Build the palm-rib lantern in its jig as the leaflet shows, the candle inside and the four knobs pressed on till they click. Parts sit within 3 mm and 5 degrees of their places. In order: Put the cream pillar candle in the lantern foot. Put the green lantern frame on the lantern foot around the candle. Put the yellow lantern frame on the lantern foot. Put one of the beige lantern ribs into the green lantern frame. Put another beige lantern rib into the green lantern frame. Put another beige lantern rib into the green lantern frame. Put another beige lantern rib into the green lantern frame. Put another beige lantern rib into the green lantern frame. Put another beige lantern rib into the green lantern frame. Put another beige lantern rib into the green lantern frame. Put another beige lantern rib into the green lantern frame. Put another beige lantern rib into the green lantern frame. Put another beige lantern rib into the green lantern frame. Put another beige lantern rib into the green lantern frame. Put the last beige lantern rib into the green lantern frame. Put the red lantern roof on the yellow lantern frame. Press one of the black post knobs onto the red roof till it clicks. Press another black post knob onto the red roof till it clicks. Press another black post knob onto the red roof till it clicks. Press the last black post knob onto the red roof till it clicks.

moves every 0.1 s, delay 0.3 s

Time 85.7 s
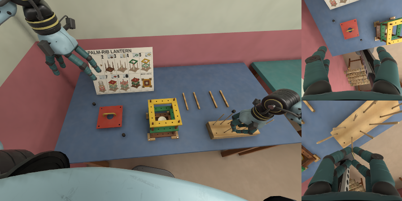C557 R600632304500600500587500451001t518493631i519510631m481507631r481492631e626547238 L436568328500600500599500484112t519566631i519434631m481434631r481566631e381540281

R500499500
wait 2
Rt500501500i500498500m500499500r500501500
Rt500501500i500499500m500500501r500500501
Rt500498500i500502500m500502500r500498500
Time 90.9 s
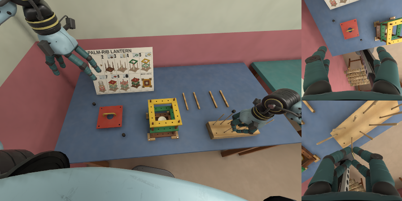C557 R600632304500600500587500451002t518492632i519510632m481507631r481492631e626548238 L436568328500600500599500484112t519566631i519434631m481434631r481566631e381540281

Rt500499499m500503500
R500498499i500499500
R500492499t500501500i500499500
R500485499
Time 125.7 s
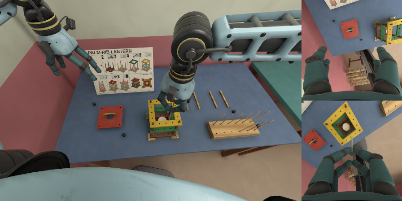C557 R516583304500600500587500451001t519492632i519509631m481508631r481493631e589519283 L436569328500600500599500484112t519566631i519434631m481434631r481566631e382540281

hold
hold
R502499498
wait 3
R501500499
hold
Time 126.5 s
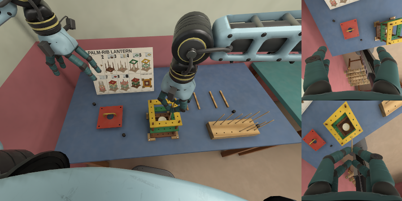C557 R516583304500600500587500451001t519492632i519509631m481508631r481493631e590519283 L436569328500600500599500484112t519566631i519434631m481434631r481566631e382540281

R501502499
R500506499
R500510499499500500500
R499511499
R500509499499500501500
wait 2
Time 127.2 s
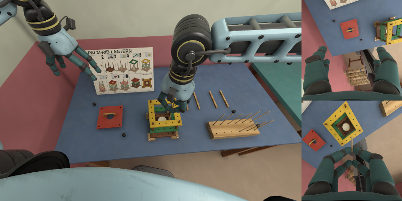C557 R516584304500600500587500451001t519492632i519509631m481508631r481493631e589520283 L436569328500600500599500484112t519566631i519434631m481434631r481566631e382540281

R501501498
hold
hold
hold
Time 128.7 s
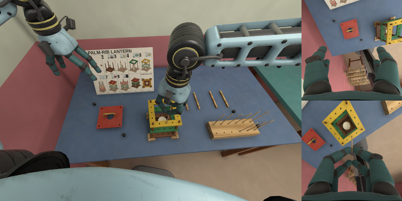C557 R514587304499600499587500451001t519492632i519509631m481508631r481493631e588521285 L436569328500600500599500484112t519566631i519434631m481434631r481566631e382540281

R501549499
R501548499
R501541498e493517508
R501536498e495513506
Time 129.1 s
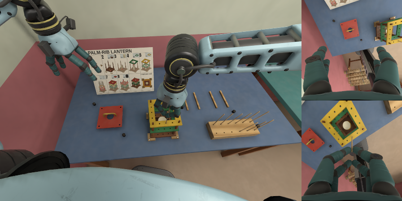C557 R514594304499600499587500451001t519492632i519509631m481508631r481493631e587524287 L436569328500600500599500484112t519566631i519434631m481434631r481566631e382540281

R501540498
R502548498
R502549498
R502542499i500498499
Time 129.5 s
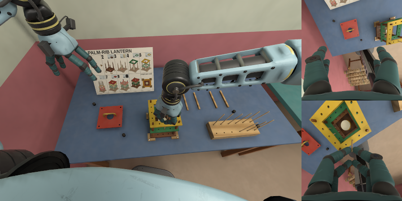C557 R514609304500600499587500451001t519492632i519509631m481508631r481493631e585530289 L436569328500600500599500484112t519566631i519434631m481434631r481566631e382540281

R501527499t500501500i500499500m500499500r500501500
Rt500499500i500501500m500501500r500499500
Rt500496500i500503500m500504500r500496500
Rt500494500i500505500m500506500r500494500
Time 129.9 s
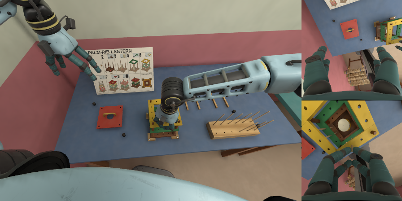C557 R514624304500600499587500451001t519492632i519510631m481508631r481493631e583537292 L436569328500600500599500484112t519566631i519434631m481434631r481566631e382540281

Rt500493500i500506500m500505500r500494500
Ri500506499r500495500
Rt500496499
hold
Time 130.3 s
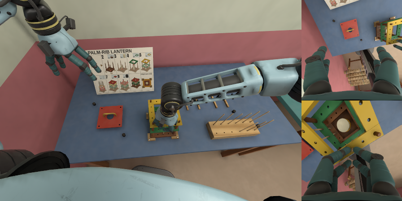C557 R514627304499600499587500451006t519489631i519511631m481511631r481491631e582539292 L436569328500600500599500484112t519566631i519434631m481434631r481566631e382540281

Ri500499500
Rt500501500i500498500
Rt500502500
hold
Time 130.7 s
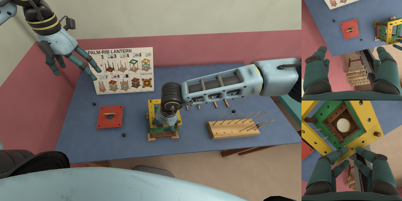C557 R514627304499600499587500451017t519484631i519517630m481514631r481486631e582539292 L436569328500600500599500484112t519566631i519434631m481434631r481566631e382540281

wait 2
R507493499
R516486499
R531480499
R544480499
R556485499
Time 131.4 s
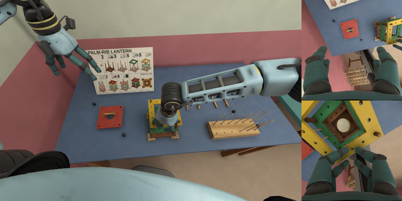C557 R514627304499600499587500451013t519485630i519515630m481514631r481486631e583539292 L436569328500600500599500484112t519566631i519434631m481434631r481566631e382540281

R564492499e548492464
R568498499
R569500499
R569501499
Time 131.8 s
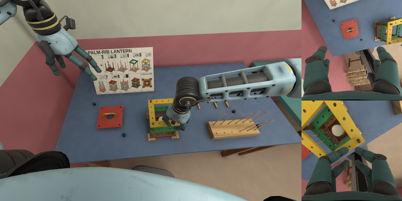C557 R526621304499600500587501451013t519485630i519515630m481514631r481486631e595535285 L436569328500600500599500484112t519566631i519434631m481434631r481566631e382540281

R570502500
R570503499500500498500e535516449
R571503499e531518447
R570503499e525523449
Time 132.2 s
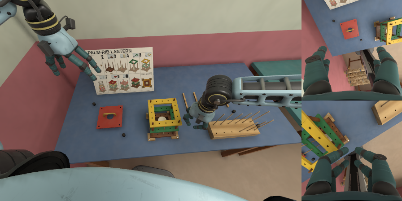C557 R548620305498600499587501451013t519485630i519515630m481514631r481486631e610534271 L436569328500600500599500484112t519566631i519434631m481434631r481566631e382540281

R571502500e519519452
R571503499e514516457
R570502500e510510461
R570502499e507508466
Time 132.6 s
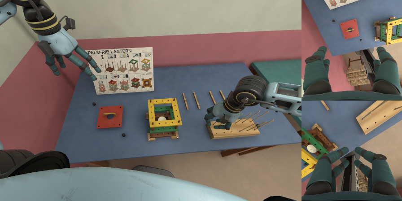C557 R570621305499600500587501451013t519485630i519515630m481514631r481486631e621540254 L436569328500600500599500484112t519566631i519434631m481434631r481566631e381540281

R570503499e504507473
R570503499e503506478
R568502500e502504484
R559501500e501502490
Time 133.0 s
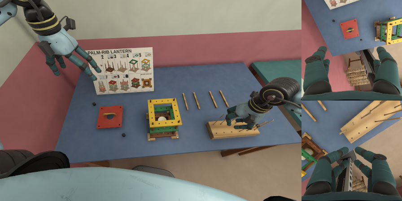C557 R593622306499600500587501451013t519485630i519515630m481514631r481486631e626545240 L436569328500600500599500484112t519566631i519434631m481434631r481566631e381540281

R547501500
R529501499
hold
R505500499501500499500
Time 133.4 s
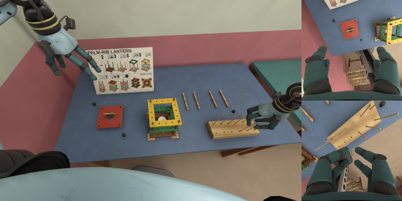C557 R615623306499600500587501451013t519485630i519515630m481514631r481486631e626546234 L436569328500600500599500484112t519566631i519434631m481434631r481566631e381540281

hold
R500499499
hold
hold
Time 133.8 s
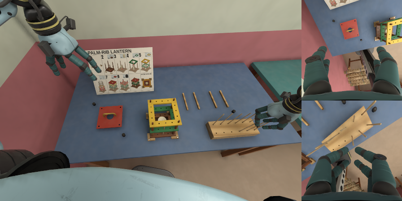C557 R622623306500600500587500451013t519485630i519515630m481514631r481486631e626547233 L436569328500600500599500484112t519566631i519434631m481434631r481566631e381540281

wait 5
R498499499
hold
hold
hold
R500510498
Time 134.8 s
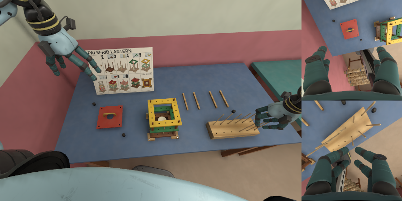C557 R622623306500600500587500451013t519485630i519515630m481514631r481486631e626547233 L436569328500600500599500484112t519566631i519434631m481434631r481566631e381540281

R501519497
R502525497
R501523498
R500517499
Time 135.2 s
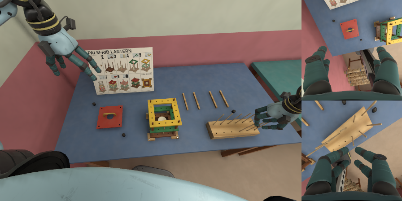C557 R622624306500600500587500451013t519485630i519515630m481514631r481486631e626547233 L436569328500600500599500484112t519566631i519434631m481434631r481566631e381540281

R499511499
R499505499
hold
hold
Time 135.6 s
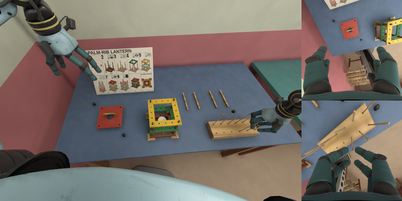C557 R623632306500600500587500451013t519485630i519515630m481514631r481486631e626548235 L436569328500600500599500484112t519566631i519434631m481434631r481566631e381540281

hold
Rt500503500i500496500m500496500r500505500
hold
Rt500503500m500496500
Rt500504500i500496500m500496500r500505500
Rm500496500r500505500
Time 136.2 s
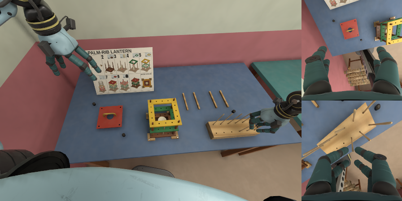C557 R623633306500600500587500451012t519486630i519514630m481513631r481486631e626548235 L436569328500600500599500484112t519566631i519434631m481434631r481566631e381540281

Rt500504500i500496500m500496500r500505500
Rt500504500i500496500m500496500
Rt500500499i500499499m500498499r500502499
Ri500499499
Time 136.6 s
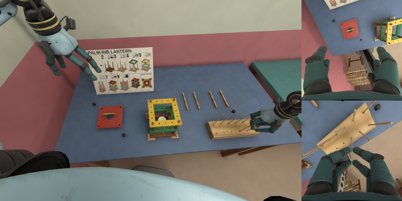C557 R623633306500600500587500451003t519490631i519510631m481508631r481492631e626548235 L436569328500600500599500484112t519566631i519434631m481434631r481566631e381540281

R498500501t500499500
Rt500502500i500497499m500497499r500503499
Ri500498500
hold
R499499499
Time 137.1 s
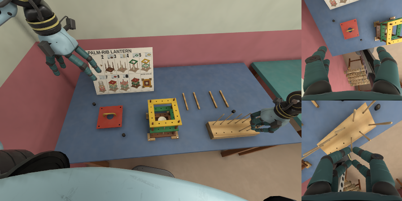C557 R623633306500600500587500451003t519490630i519509631m481507631r481494631e626548235 L436569328500600500599500484112t519566631i519434631m481434631r481566631e381540281

Ri500497499
Rt500501500
hold
R499494500
R499487500
R499477500
R499468499
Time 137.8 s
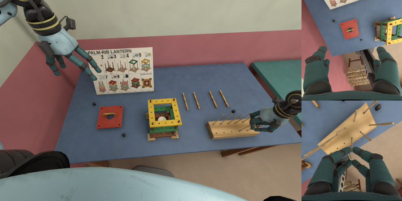C557 R622633306500600500587500451002t519491631i519509631m481507631r481494631e626548236 L436569328500600500599500484112t519566631i519434631m481434631r481566631e381540281

R495456500
R489445502
R481438504
R473436506
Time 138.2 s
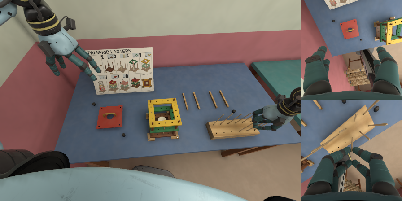C557 R622627307500600500587500451002t519491631i519509631m481507631r481494631e626547234 L436569328500600500599500484112t519566631i519434631m481434631r481566631e381540281

R468436508
R465438509499500500500
R460444510
R455453511
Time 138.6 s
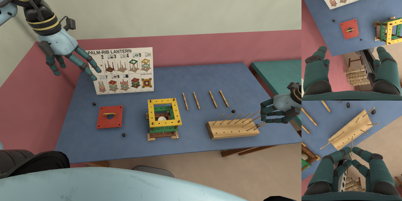C557 R617608308500600501587500451002t519491631i519509631m481507631r481494631e626545232 L436569328500600500599500484112t519566631i519434631m481434631r481566631e381540281

R447466513e493479531
R440479515
R434489516
R431494517
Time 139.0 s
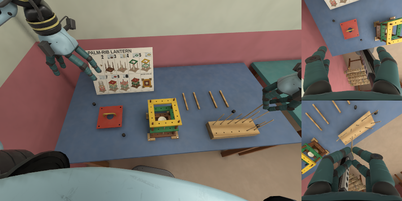C557 R605590311500600501587500450002t519491631i519509631m481507631r481494631e626541237 L436569328500600500599500484112t519566631i519434631m481434631r481566631e381540281

R430497517
R429498517e475482548
R429498517e470482548
R429498517
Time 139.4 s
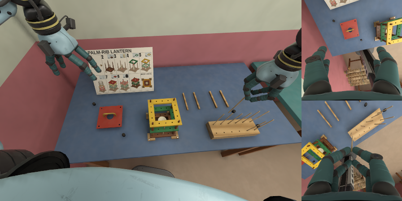C557 R585584316501600500587499451002t519491631i519509631m481507631r481494631e622534250 L436568328500600500599500484112t519566631i519434631m481434631r481566631e382540281

R429498517
R429498517
R429499517
R431499517
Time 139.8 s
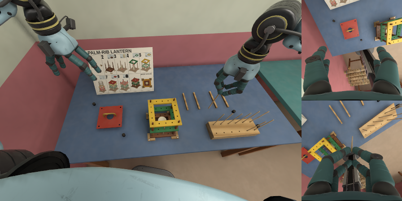C557 R562583322501600500587499451002t519491631i519509631m481507631r481494631e613528265 L436569328500600500599500484112t519566631i519434631m481434631r481566631e382540281

R441499514e455494532
R453499511
R471499506
hold
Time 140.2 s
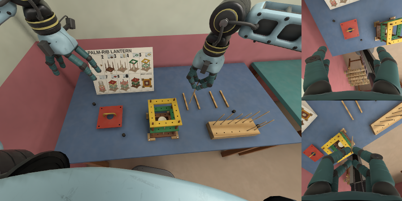C557 R539583328501600499587499451002t519491631i519509631m481507631r481494631e598525280 L436569328500600500599500484112t519566631i519434631m481434631r481566631e382540281

hold
hold
hold
hold
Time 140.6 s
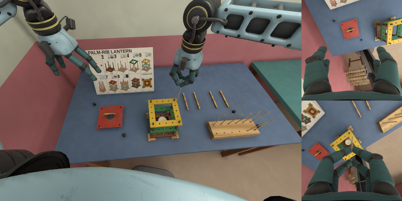C557 R527583331501600499587499451002t519491631i519509631m481507631r481494631e589524285 L436569328500600500599500484112t519566631i519434631m481434631r481566631e382540280

hold
hold
R502500499
hold
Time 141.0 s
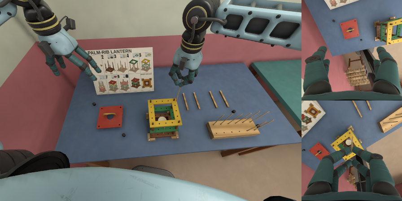C557 R527583331500600500587500451002t519491631i519509631m481507631r481494631e588524286 L436569328500600500599500484112t519566631i519434631m481434631r481566631e382540281

hold
hold
hold
hold
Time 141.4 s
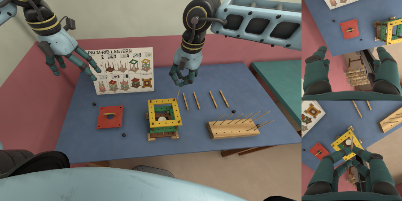C557 R527583331500600500587500451002t519491631i519509631m481507631r481494631e589524286 L436569328500600500599500484112t519566631i519434631m481434631r481566631e382540281

hold
Rt500502499i500499500
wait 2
R501504497
R501508497500500501500
R502511496500500502500i500497499
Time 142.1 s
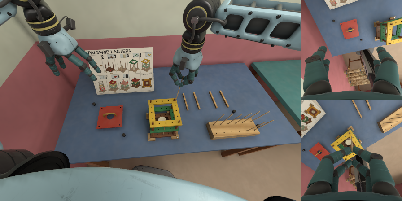C557 R527583331500600500587500451002t519491631i519510631m481507631r481494631e589524286 L436569328500600500599500484112t519566631i519434631m481434631r481566631e382540281

R502510497
R502507497
hold
hold
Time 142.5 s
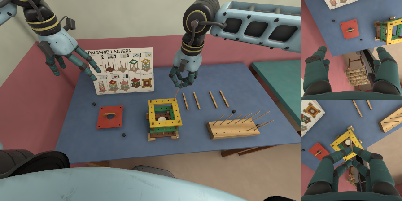C557 R527585331500600500587500451002t519491631i519510631m481507631r481494631e589525286 L436569328500600500599500484112t519566631i519434631m481434631r481566631e382540281

hold
hold
hold
hold
